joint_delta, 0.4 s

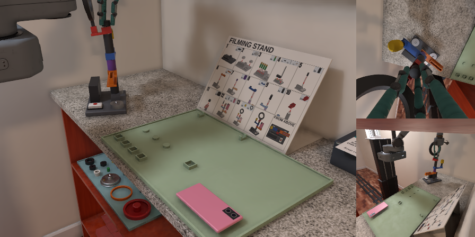R joints -5 -40 32 87 -9 69 146, 480 336 1207, -8 13 -99, 81 -57 -14, 31. Torso joints 980. Camera -2 -810 1386, 52 74 -43, 82 -57 -1

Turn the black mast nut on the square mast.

R458550578356420685051491
